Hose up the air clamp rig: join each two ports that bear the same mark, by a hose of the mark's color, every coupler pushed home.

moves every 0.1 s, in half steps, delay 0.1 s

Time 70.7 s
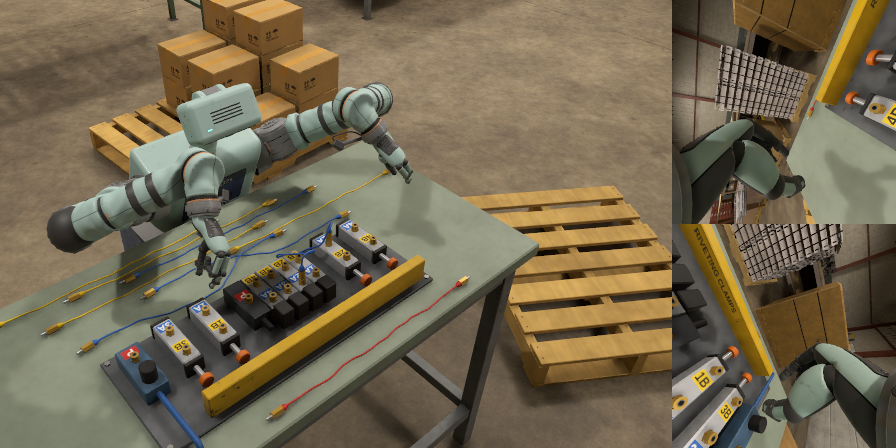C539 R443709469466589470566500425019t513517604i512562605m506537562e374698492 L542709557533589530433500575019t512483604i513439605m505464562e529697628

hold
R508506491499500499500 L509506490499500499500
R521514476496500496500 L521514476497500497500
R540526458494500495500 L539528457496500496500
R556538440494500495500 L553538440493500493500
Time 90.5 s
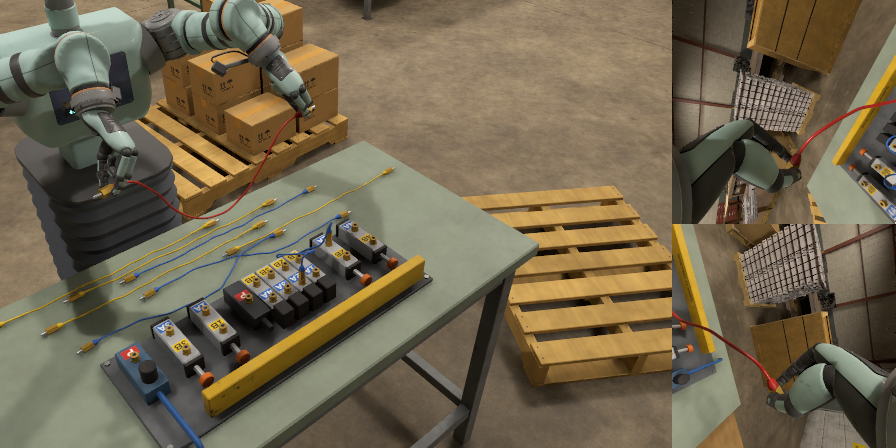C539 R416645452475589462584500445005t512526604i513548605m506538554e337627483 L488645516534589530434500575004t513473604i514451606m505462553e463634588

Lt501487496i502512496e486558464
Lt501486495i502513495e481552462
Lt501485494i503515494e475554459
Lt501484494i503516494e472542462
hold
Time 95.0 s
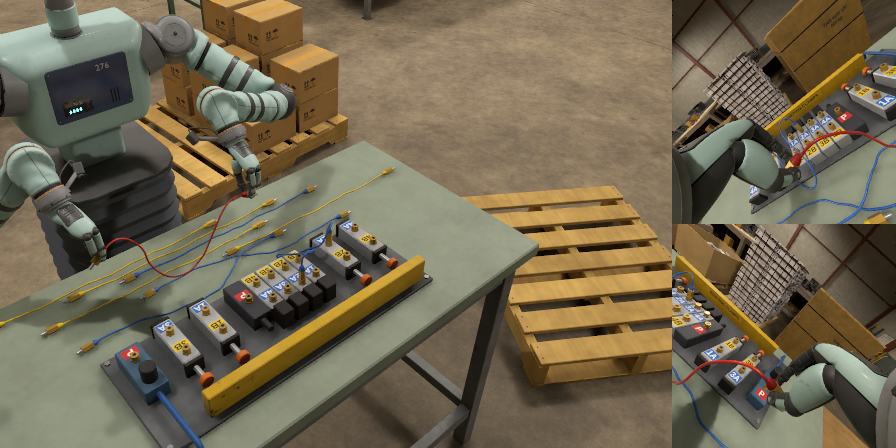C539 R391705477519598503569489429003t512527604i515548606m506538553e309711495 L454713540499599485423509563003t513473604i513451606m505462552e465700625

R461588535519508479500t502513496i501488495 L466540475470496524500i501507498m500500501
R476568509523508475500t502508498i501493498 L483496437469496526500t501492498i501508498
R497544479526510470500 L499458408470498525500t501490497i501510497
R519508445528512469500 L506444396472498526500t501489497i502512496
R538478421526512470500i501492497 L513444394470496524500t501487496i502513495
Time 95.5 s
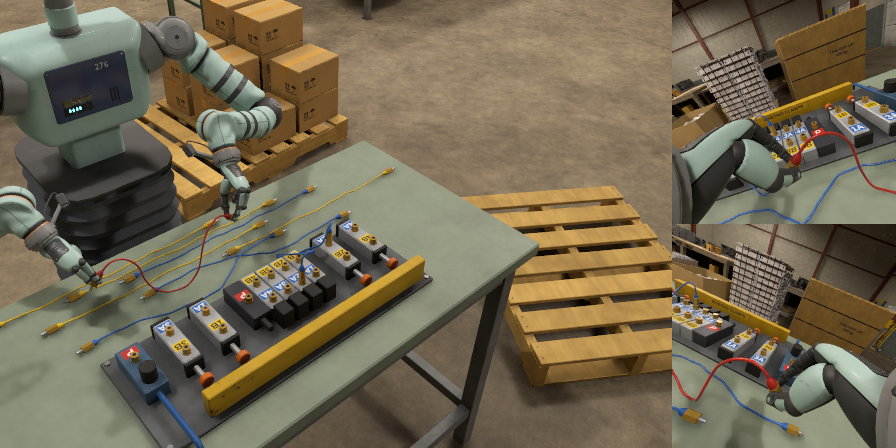C539 R384725482543588520560489421004t513526604i513549606m506538553e293726517 L446719529479589459418507557004t513473604i513451606m505462553e457710626

R550470413526512470500e558494468 L526460395468490525500t502486495i503515494m500500499
R556472416526512467500t501510497i502490497 L542480398466486523500t502484494i503516494
R560482420526512467500t501512496i502489496 L551500403462482522500i503515494e474510453
R559496424525512469500t501514495i502487495 L550522413462480522500
R550520440521512473500t501515495i502486494 L534554447470486519500
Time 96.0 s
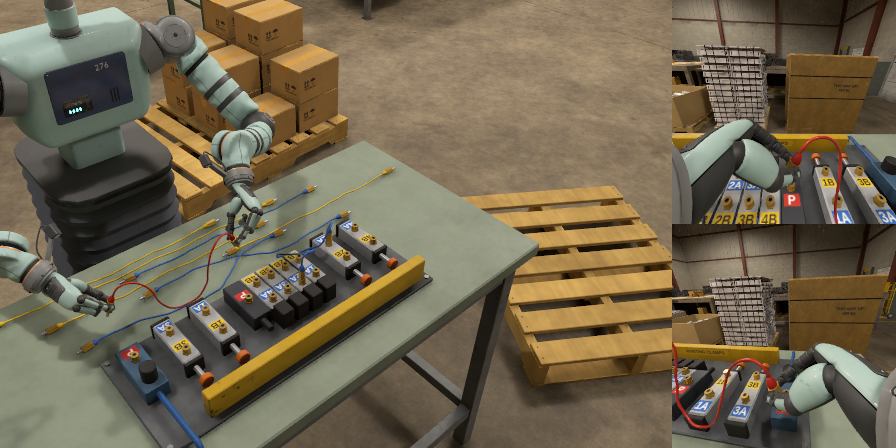C539 R399720458569564534548495413004t513527604i514548606m506538553e307723509 L455712498466565432412503547003t513472604i514451606m505462552e453711609

R536540460516510479500t502517494i503484494 L514580481478492513500
R519546482509506487500 L504574498484494510500
R505540497504504493500 L500556503488496508500
R500522503 L499530504t502487496i501514495
R500504503t501511497i500489496 Lt501492498i499509497
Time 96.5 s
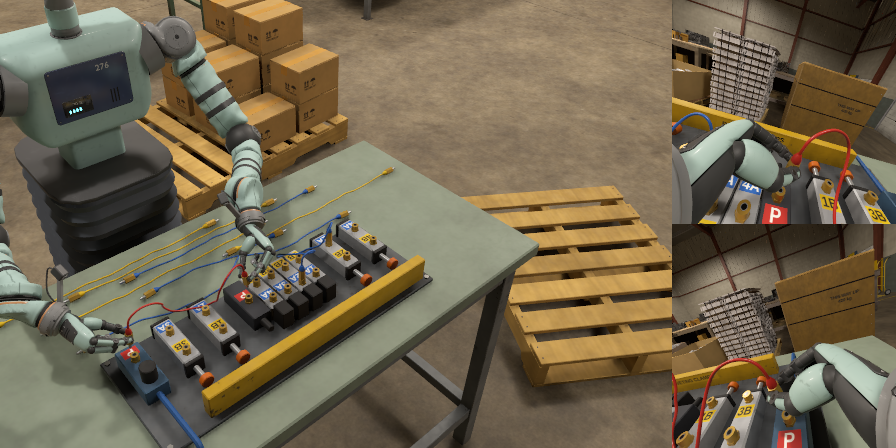C539 R407730448581546537542500409003t513527604i515548606m506538553e317724510 L459729491464546419408500540003t513472604i515451606m505462552e443719609

R501496501500500500500t501507498i499493497 Lt501494498i499507497
L500496500499498499500m500500501
Li501507498
L500496503500500500500
hold
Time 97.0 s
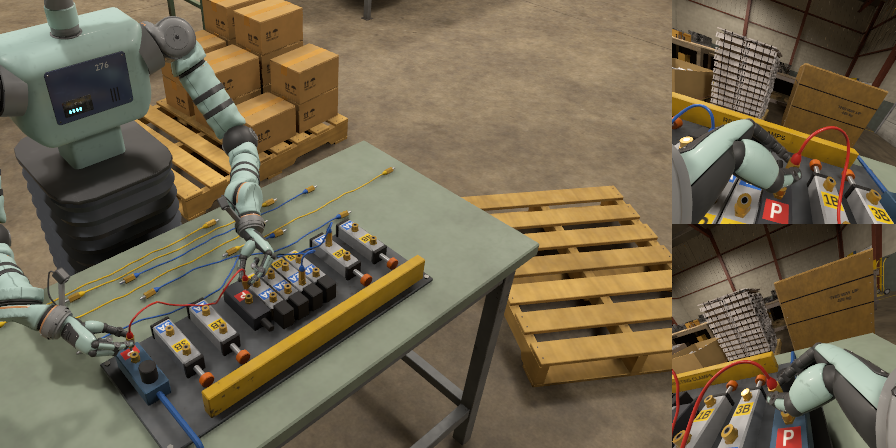C539 R407731448581546537541500409004t513527604i514549605m506538553e317724510 L459730490465545418408500539004t514473604i513451605m505462553e441720609

hold
hold
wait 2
L501496501
hold
R501498501
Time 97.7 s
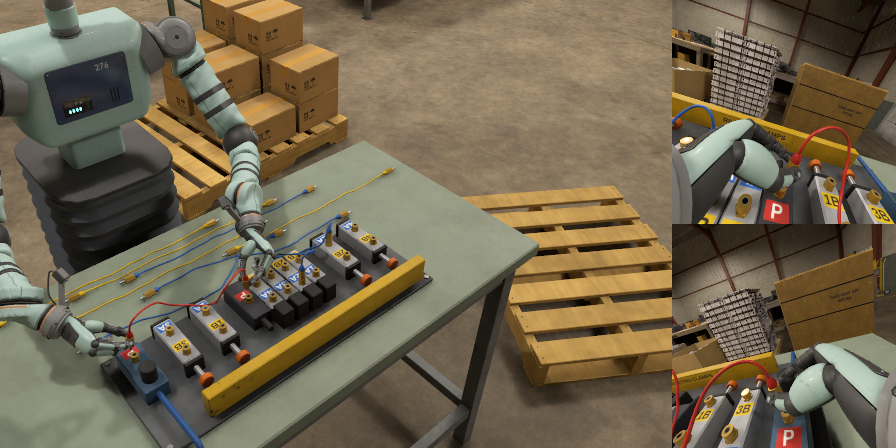C539 R407731448581546537541500409004t513527604i514549605m506538553e317724510 L460730491465545418408500539004t514473604i514451606m505462553e442720609

hold
hold
R499500501502500494500 L500502503492500501500
R497506500503500487500 L500508503483500498500
R499508501505500486500 L501510501480500498500
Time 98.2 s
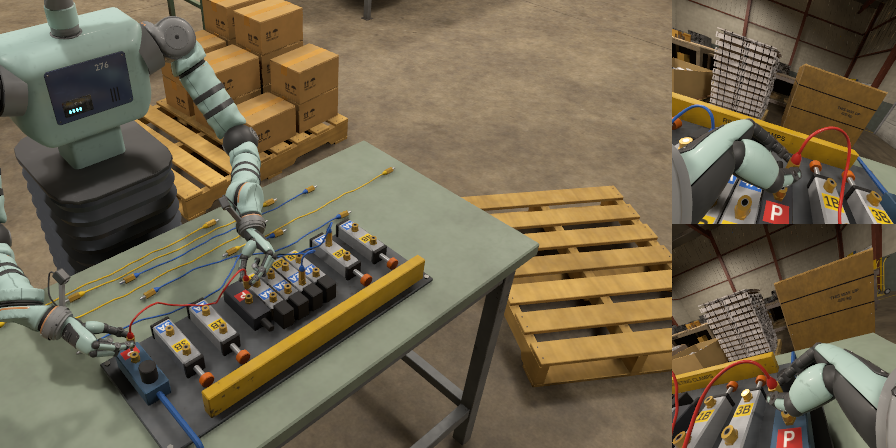C539 R408731448582544537541500409004t513527604i514549605m506538553e317724511 L460731490465543417408501539004t514473604i514451606m505462553e441720609

R500508500505500486500 L501508501482500500500
R500510500 L500510503490500499500
R499510501 L499512501
R499504501 L499506501
R499500501
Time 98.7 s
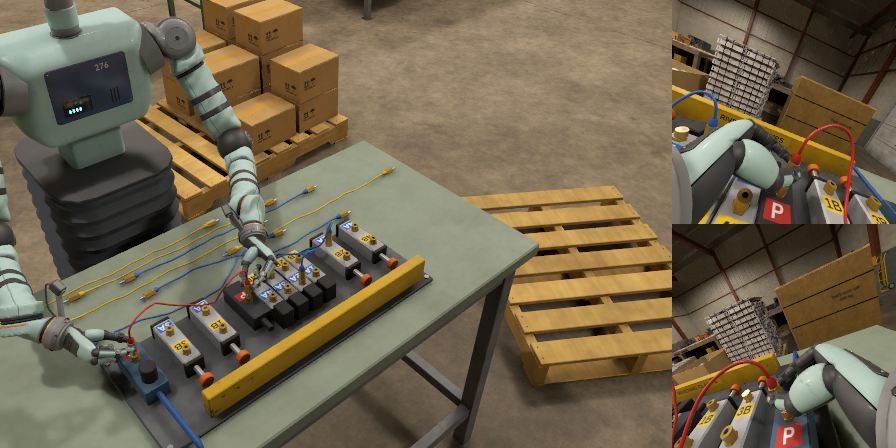C539 R408734448585535538541499409004t513527604i514549605m506538553e319725512 L460734490465533412408506539004t514473604i514451606m505462553e437723610

hold
hold
hold
hold
hold
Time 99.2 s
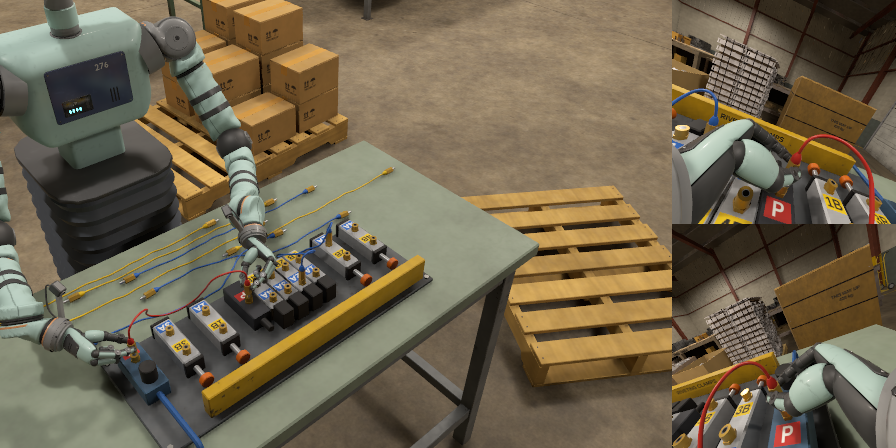C539 R408735448585535538541499409004t514527604i514549605m506538553e319725512 L460734490465533412408506539004t514473604i514451606m505462553e437723610

R500498503 L499498501
R500500503500494500500t501510497i501491497 L500500500500506500500t500491497i501510496
R499502501499486501500t501511497i501490497 L500504500503514500500t500490497
R500506500499484501500t501513496i502488496 L500508500504516501500i502511496
R503508500499488501500t501515495i502485495 L501510501503512500500t500487496i502513496
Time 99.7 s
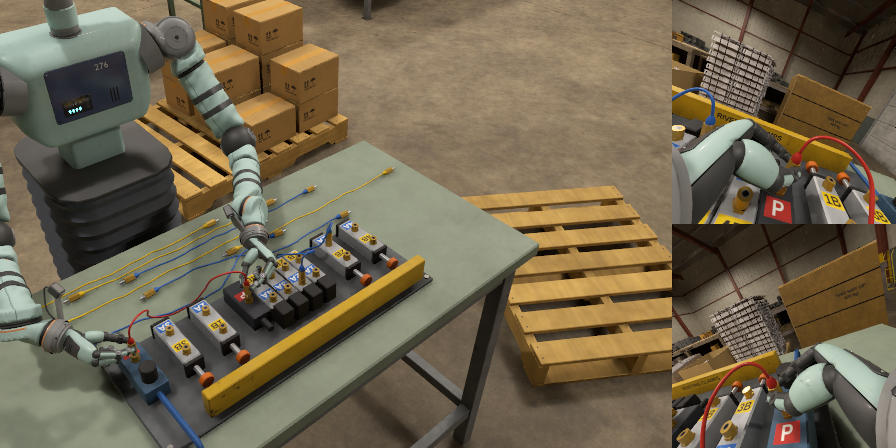C539 R407735448583536542546498411004t514527604i513549605m506538553e319723510 L460735490461534414410506544003t514473604i513451605m505462553e442720610

R500508503499504501500t501517494i503483493 L499508501500496500500t499485495i502515495
R496506504500522500500t501519493i504481492 L496506502501478501500t499483494i503517493m500500499
R495504506500530500500t500521491i504479490 L493506505501470501500t498482493i504520491
R495504506500528500500t500522491i504478490 L496506504501472499500t498480492i503522489
R500504503500506500500 L501504501501494499500t498478491i500522489
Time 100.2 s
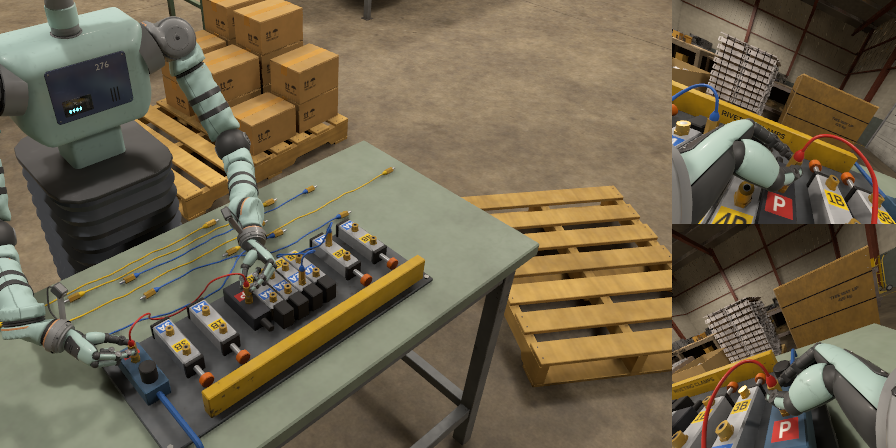C539 R407736448587536535538498408002t515528604i513548606m506538553e318726514 L460736490468534412407505536003t517472604i518452606m505462553e434724608

R504504498500484500500i504478489 L504508498501516501500i503522489
R506502500500484500500 L506508500501514501500i504522490
R503498500 L506502502
hold
hold
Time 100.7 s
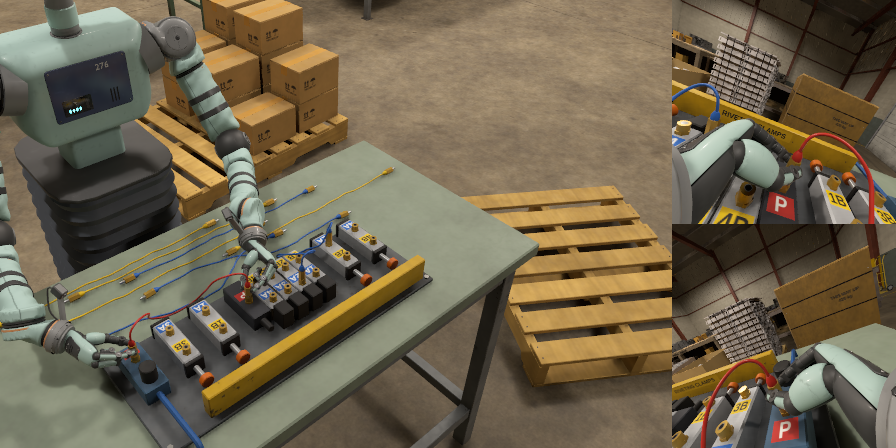C539 R408736448586535538541498409002t515528604i513548605m506538553e318725512 L460736490465534413408505539002t516472604i513452605m505462552e436723609

hold
hold
R500498503t499511496i502489496 L499500501t499489497i502512496
R500496503t501500500i500499500 L499498501t500499500i500501500
Rt500499500i500501500 Lt500501500i500499500
Rt500498500i500501500 Lt500501500i500499500
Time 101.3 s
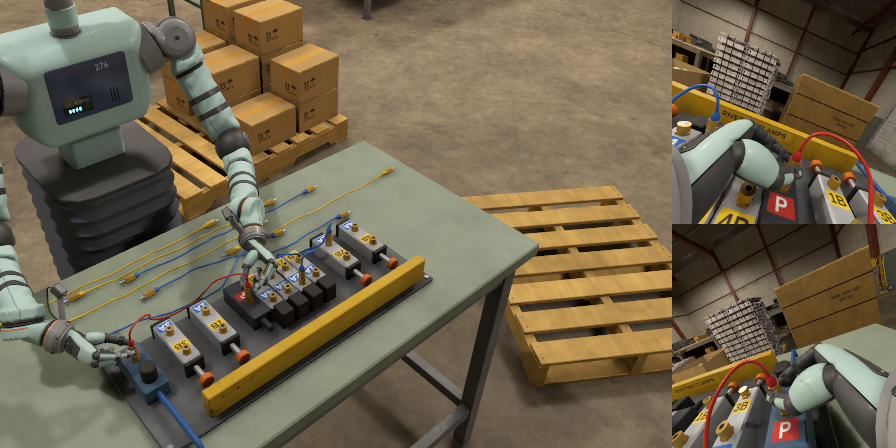C539 R408736448586536538541498409004t515527604i513549606m506538553e318725512 L460736490465535413408505539004t516473604i513450606m505462552e437723609

R499494501t500498500i500502500 L499496501t500502499i500498499
R500490503499500501500t500498500i500502500 L499490501t500502500i500498500
R499478504499500504500t500497500i499503500 L497476503504500501500t500504500i500496500e518490500
R498464506499500507500t500498500i500504500m500500501 L497462503511500502500t499503500m500500501e527484500
R500466506501500508500t499500500m500498503 L497466503511500502500t498501500i499497499m500501504
R502476504499500507500m500497505 L496474502510500501500t498499500m500502505
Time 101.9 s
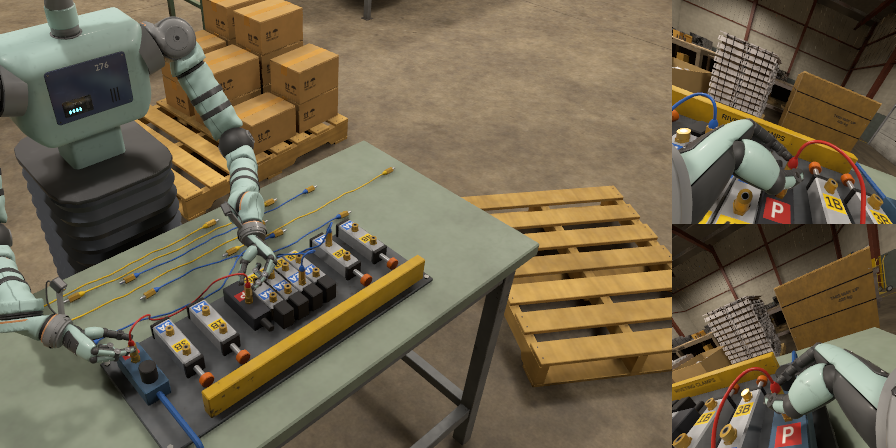C539 R407732448584539537541499409010t515523604i513553606m506538553e317724511 L460732490465538414408503539010t516477604i513446606m505462552e439722609

R499484501499500504500t498501500m499500505 L496484502507500501500i500499500m500500505
R499492501m499500505 Lt499499500m500500503
Rt499500500m500500503 Lt499500500m500500502
Rm500500502 Lm500500502
Rm500500502
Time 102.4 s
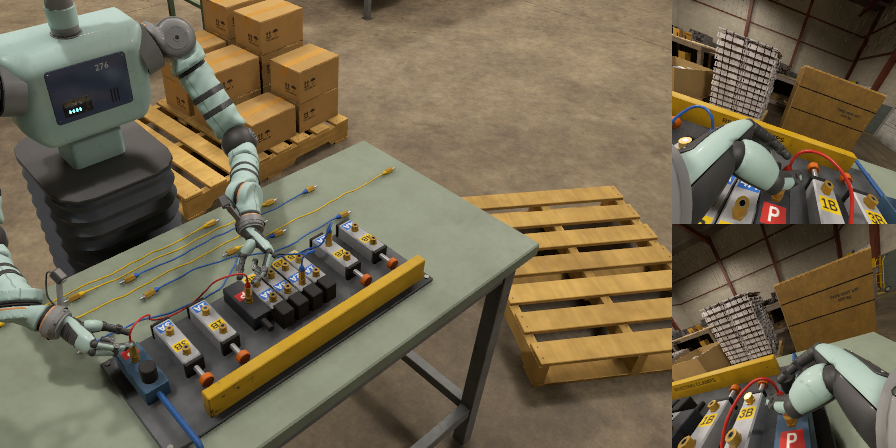C539 R408729448583542537541500409009t513524604i513555606m505536560e316723510 L459729490465542417408500539010t513476604i513444606m505464558e441720609

Lm500500502
Rt500502500i500496499m500501502 Lt500498501i500504500m500500503
R499498504t500504500i500494499 L500498503t499496501i500506500
Rt500504500i500494500 Li500506500
Rt500504500i500496500 Lt500494500i501507500
Rt499504500i500496500 Lt500493500i501507500
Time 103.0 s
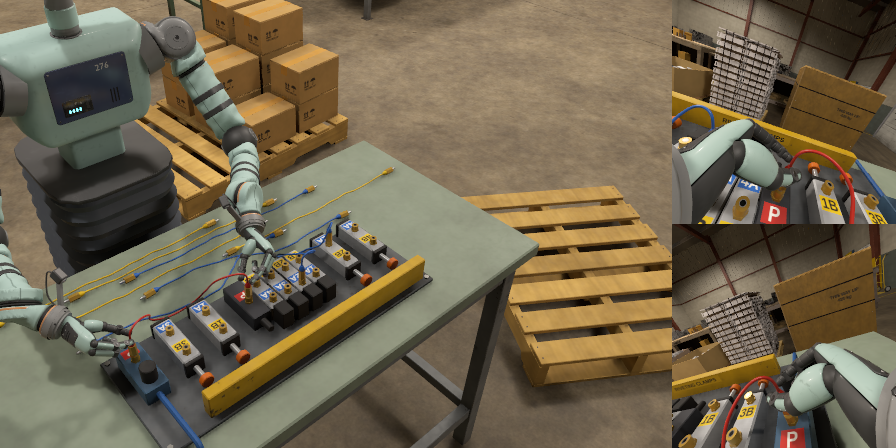C539 R407730448583542537541500409004t513527604i513550605m505537562e316724510 L460729490465542417408500539004t512473605i513450606m506464562e441720609

Rt499504500i500495500 Lt500493499i501507499
Rt500504500i501495500 Lt500493499i501507498
Rt500504500i501495500 Lt500493499i501507498
R500496503499500501500t500504500i501494499 Li501506499
R499496504t500505500 L500496503t500494498
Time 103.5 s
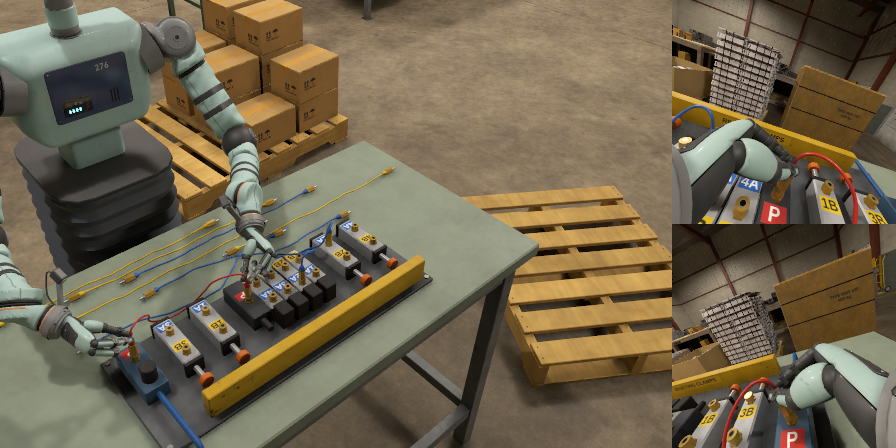C539 R407730448583542537541500409000t513531605i514545606m505537562e316724510 L460729490465542417408500539000t513467605i514454606m506464562e441720609

Rt500506500i501494498 Lt501486495i502514495m500500498
R500500503t500507499i500497499 L500500503t502479491i504520491m500500497
R500504503t500507498i501492498 L502504504t502478491i504521491
R500512500t501513495i502484494m500500498 L503512503i504520491m500500497
R500522497t502519492i504478491m500500497 L504522501t501484494i503515494m500500497
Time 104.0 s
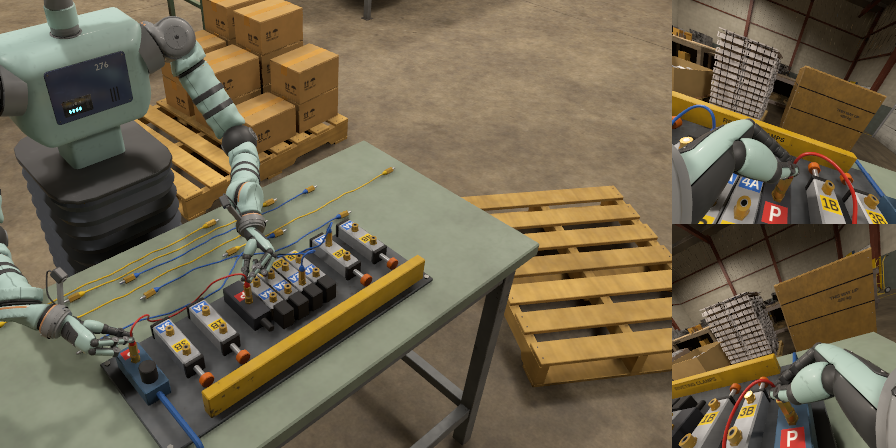C539 R407730449583542537541500409000t513533606i514545606m505537562e316724510 L460730491465542416408500539000t513467605i514456606m506464559e441720609

R501528496t501518493i503482492 L504530498t501489497i502510497
R502532494t500513496i502488496m500500497 L505532497
Rt500511496i501490496 L505530494
Rm500500498
L504508490t497490496i501509496m500500501
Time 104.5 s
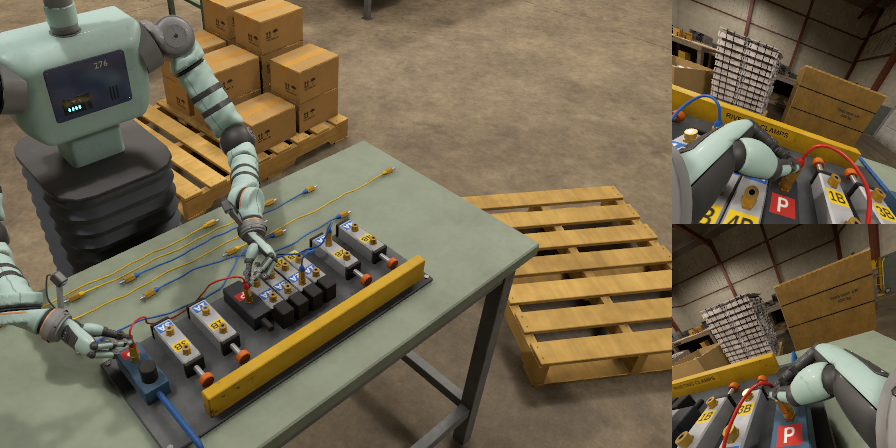C539 R407732448583541537541499409000t513533605i514544606m505537558e317723510 L460734492465542416408500539000t516466605i515458605m506464557e441721609

hold
Rt500512496i502488496 Lt497491496i501508497
Rt500511497i502489497 Lt497491497
Li501508497
R503522500
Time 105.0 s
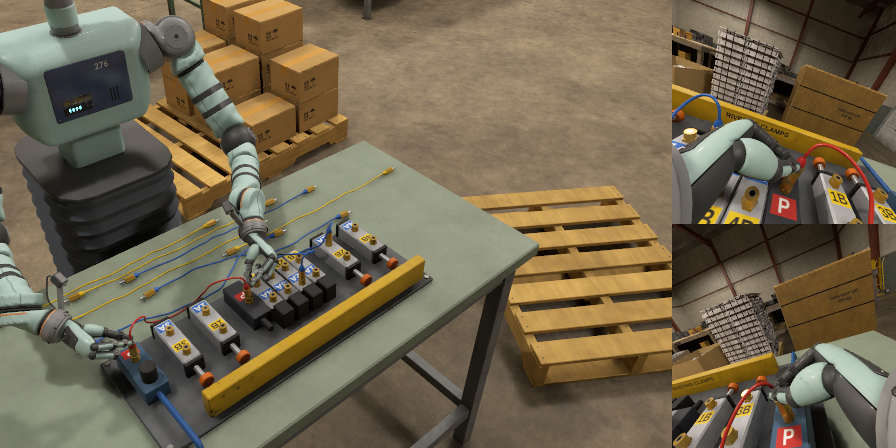C539 R407732448583541537541499409000t514531606i515543606m505537557e317723510 L461734492465542416408500539000t517466605i515458605m506464558e441721609

Rt500513496i501489496
Rt500514495i501488495 Lt496493498i500505498m500500502
Rt500515495i501487495m500500499 L501500496t497498499i500501499m500500503
Rt500516494i502485494 L500496500t497503499i500497500m500500503
Rt500512496i501489496 Lt497507499i499493500m500500503
Rt500511497i502490497 L501498499t498511500i499489500
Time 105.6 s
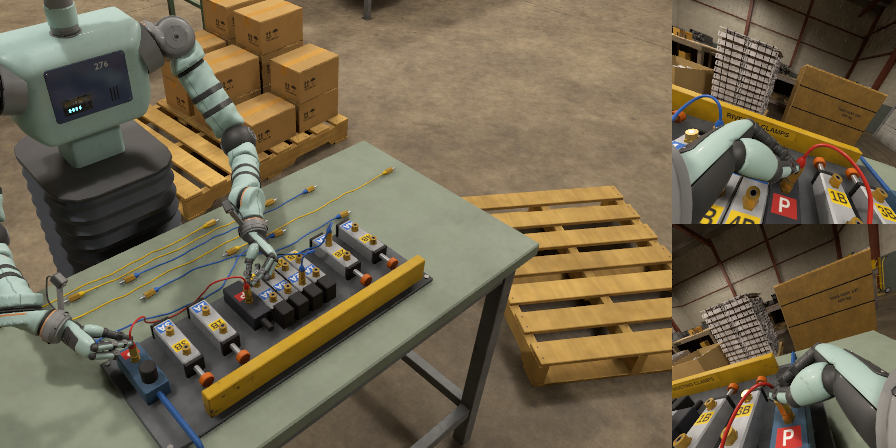C539 R407732448583541537541499409000t513531605i514543605m505537557e317723510 L460734492465542416408500539000t515466605i514455605m506464561e441721609

Rm500500501 L501496499
Rt500513496 L500494494t499506500
L496486489
Rt499514496i500489496 L492482485
Rt499515495i500488495m500500499 L492484488
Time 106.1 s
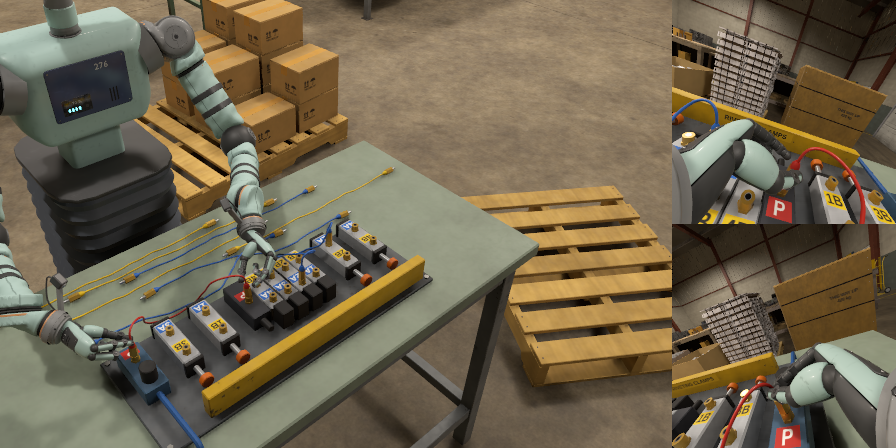C539 R407732448583541537541499409000t514531606i516543605m505537557e317723510 L460731491465542416408500539009t513476604i513445605m506464562e441721609

Rt500516494i501487494 L495488490
Rt500513496i502489496 L498492493
Rt500513495i502488495
Rt499514495i500486494
Rt499511496i500490496
L503500497
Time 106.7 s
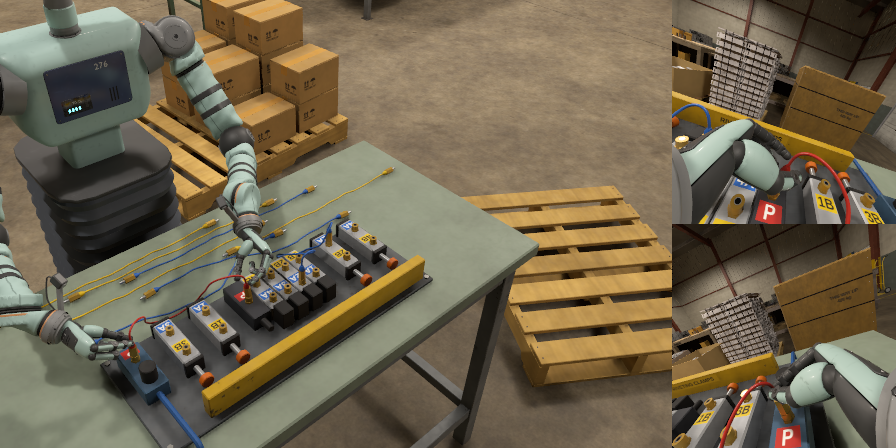C539 R407732448583541537541499409000t514532605i515544606m505537557e317723510 L458729490465542416408500539010t513477604i513445605m506464562e440720607

Rt500513496i502488496
hold
Rt500515495i502486495
L503500497
Rm500500499 L504502496
Rt499517494i500486494
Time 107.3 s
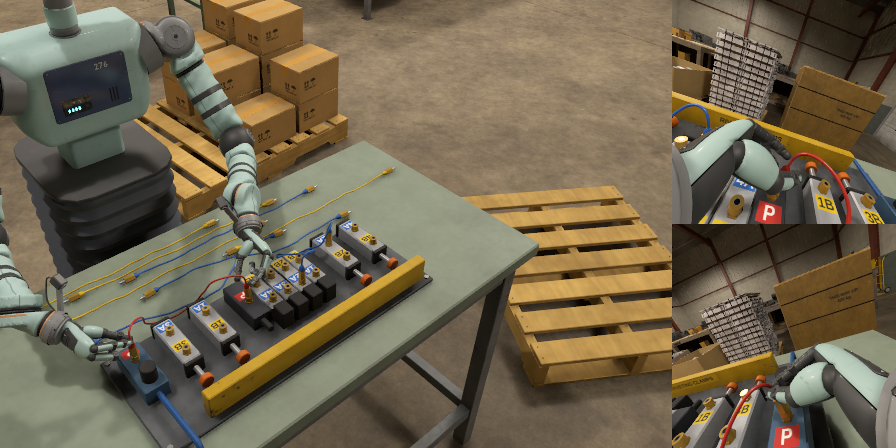C539 R407732448583541537541499409000t515531606i517542605m505537557e317723510 L458729489465542416408500539010t513477604i513445605m506464562e440720607

Rt499519493i500485493
Rt499520493i501484493m500500499
Rt501521492i503483492
Rt500517494i502485494m500500499 Lt500499500i500501500
Rt500518494i502484493 Lt500495500i500505500
Rt500513496i502488496 L501500499
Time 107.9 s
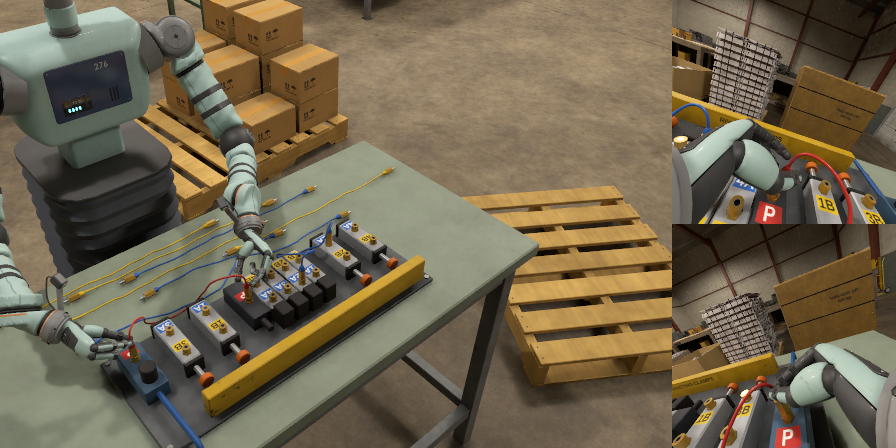C539 R407732448583541537541499409000t514532605i515543606m505537555e317723510 L459730489465542416408500539010t513476604i513445605m506464562e440720607

Ri501489496m500500501 L501500501i500505500
Lt500496500i501505500
Rt498515495i499487495 Lt500496500i501505500
Rt500516494i501486494 Lt500496500i501506500
Rt500517494i502485494 Lt500496500i501506499
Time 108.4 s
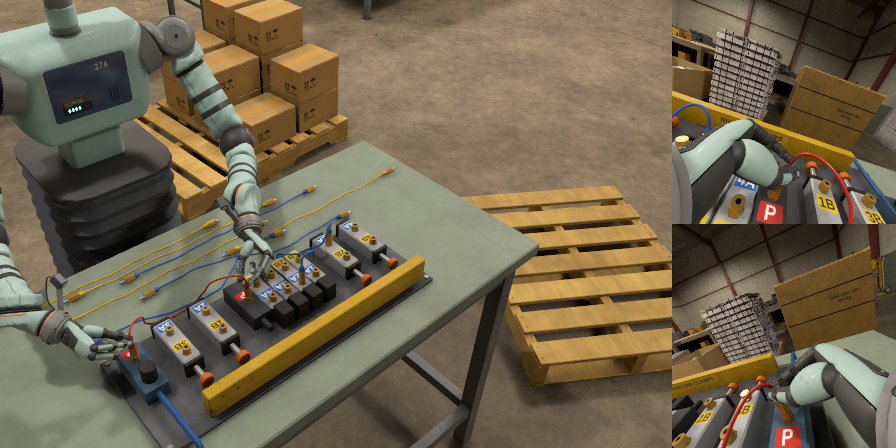C539 R407732448583541537541499409000t514532606i515543606m505537556e317723510 L459730490465542416408500539000t513470604i514451606m506464562e440720607

Rt500518493i502484493 Lt500496500i501507499
Rt500514495i502488495 L501500499t500496500i501507498
Rt500512497i502490497 L504500501t500495500i500502499
Rm500500501 L506502502t500494500
Rt500513496i502488496 L506504502t500494498i501508498
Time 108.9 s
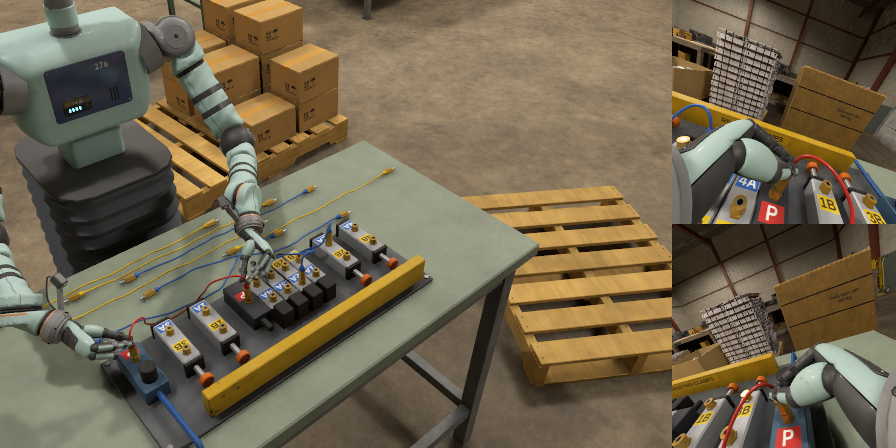C539 R407732448583541537541499409000t513532605i514544606m505537556e317723510 L459729490465542416408500539000t513467605i514454606m506464562e440720607

Rt500514495i501487495 L506512502t500488495i502516495m500500498
Rt500515494i501486494 L504522501t501482491i504522491m500500497
Rt500517494i501485494m500500499 L504530501t500482493i503518493
Rt500518494i502485494 L504534501t499486495i502510496m500500497
Rt501519493i503484493 L504530498t496489497i501507498m500500497
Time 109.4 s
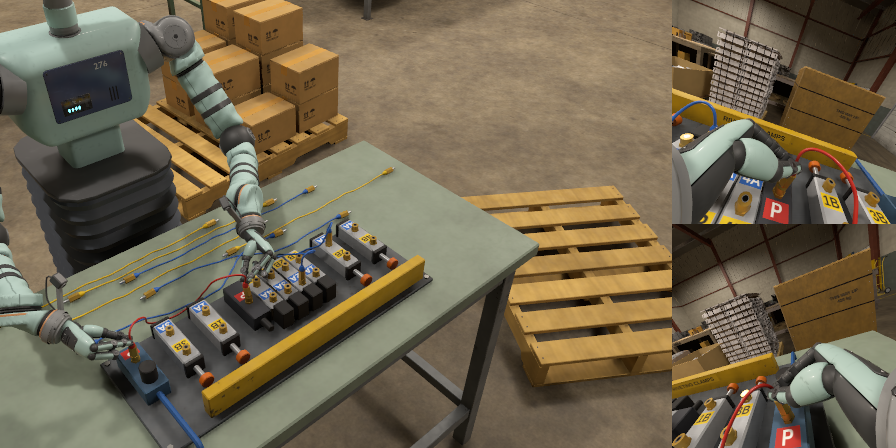C539 R407732448583541537541499409000t513531606i514542605m505537556e317723510 L460731491465541416408501539000t518468605i514459605m506464560e440721609

Rt501520492i503483492m500500499 L500514494t496491497i501506497
Rt501521492i503481492m500500498 Lm500500499
Rt501522491i503480490
Rt501523491i503479490m500501498 Lm500500501
hold
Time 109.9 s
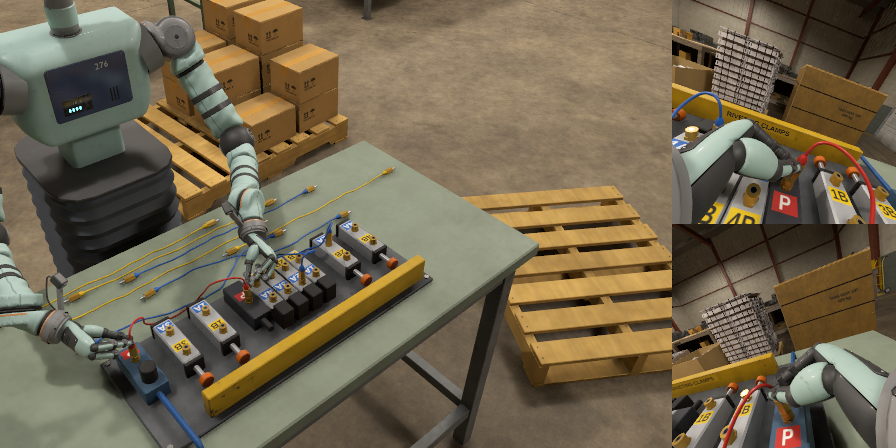C539 R407732448583541537541499409000t514532606i515543606m505537554e317723510 L460735492465542416408500539000t518466605i515460605m506464557e440721609

hold
L500500494
Lt496494498i500502499m500500501
L501500496t495503499i498493501m500500503
Lt495509499i497483502m500500504
L500498494t496509499i498485501
L500496494i498485500
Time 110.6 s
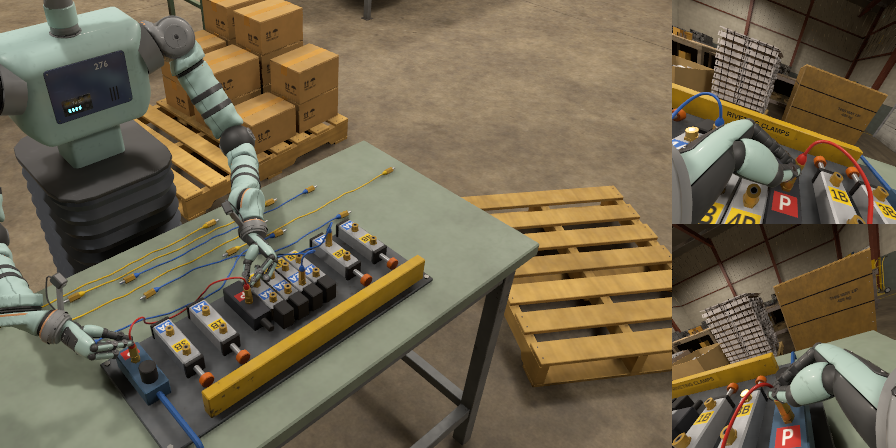C539 R407732448583541537541499409000t514532606i515543606m505538553e317723510 L460735492465542416408500539000t514471605i514455606m506464561e440721609

L496486486i499487498
L492478479i500493498e506492487
L493480483i500499500e508492488
L496484489i500502501e502496491
Le500498494
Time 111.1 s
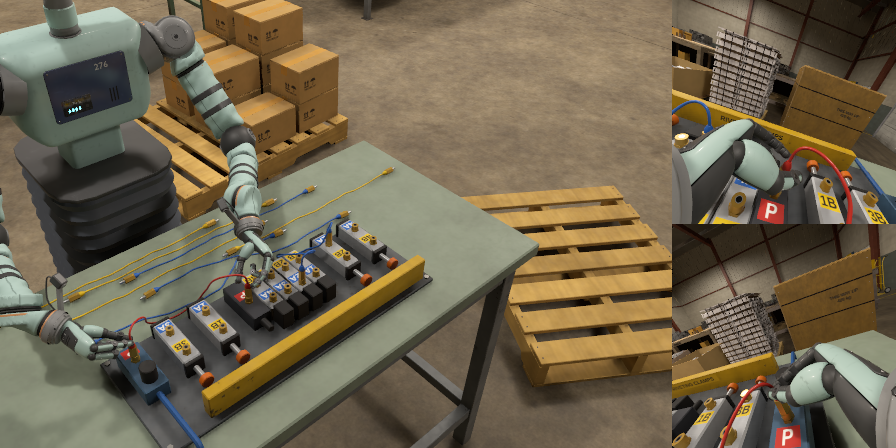C539 R407732448583541537541499409000t514532606i515543606m505538553e317724510 L459730489465542416408500539011t513477604i513442605m506464562e441720607

L501498496
hold
hold
L506500500t500498500i500503500
L507498501t500495500i500506500
L506498500
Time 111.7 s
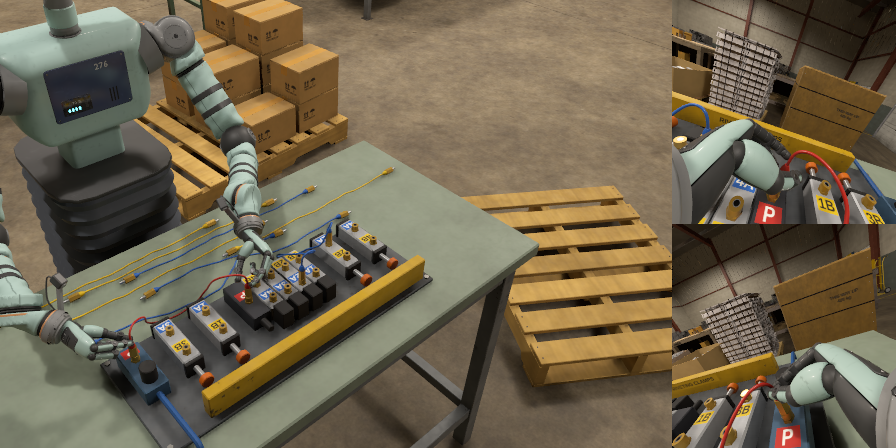C539 R407732448583541537541499409000t514532606i515543606m505538553e317723510 L459729489465542416408500539009t513476604i513446606m506463562e441720607

L504500498t500496500i501506500
Lt500496500i501506500
Lt500496500i501506500
Lt500496500i501506499
Lt500496500i501507499
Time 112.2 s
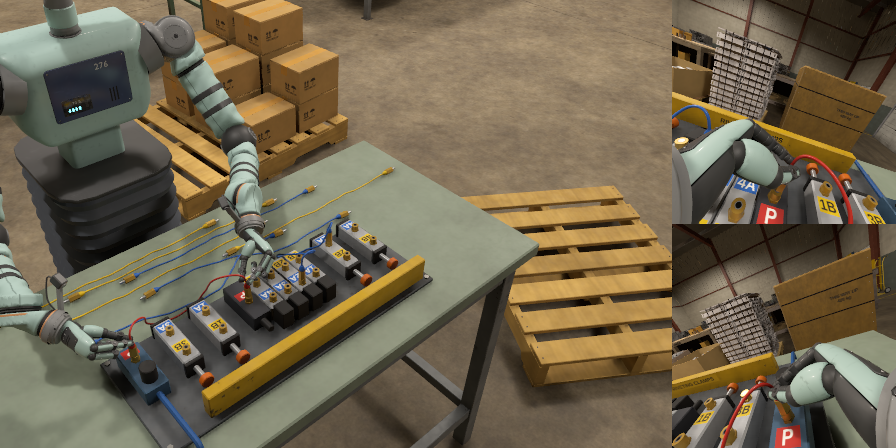C539 R407732448583541537541499409000t514532606i515543606m505538553e317723510 L459729489465542416408500539000t513470604i514454606m506463562e441719607

L501502501t500496500i501506498
L503502505t500495500
L504504504i500502500
L504506501t500492497i501509497
L504516501t500486494i502516494m500500498
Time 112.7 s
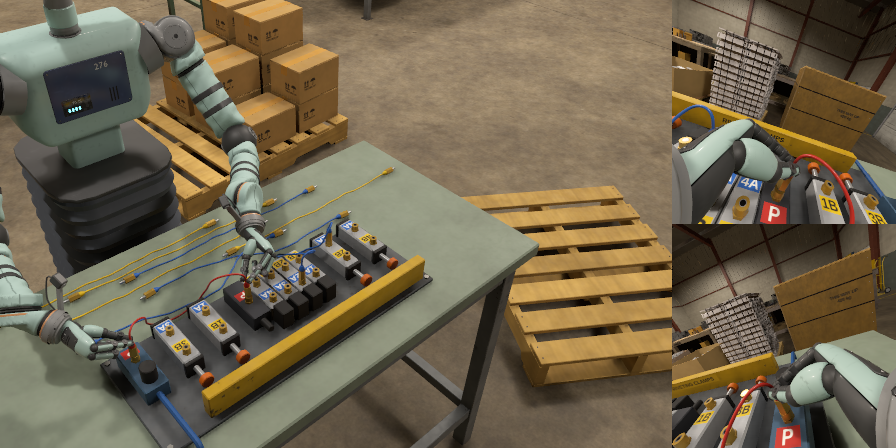C539 R407732448583541537541499409000t514532606i515543606m505538553e317723510 L460729491465542416408500539000t514467605i514454606m506463562e442720608

L504526501t501480491i504522490m500500497
L504530501t500484494i502516493
L503532500t498489496i499510496m500500497
L504532498504500501500t498490497i500509497
L504526496
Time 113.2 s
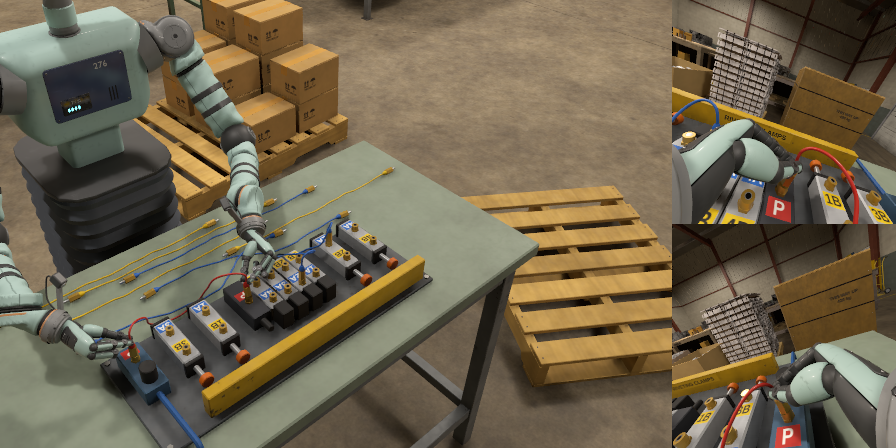C539 R407732448583541537541499409000t514532606i515544606m505538553e317723510 L460732492465541416408501539000t521468605i514457605m506463558e441720609

hold
hold
L501512496t492491497
L501504496t493495498i500502499m500500501
L501502496t492502499i499494500m500500503
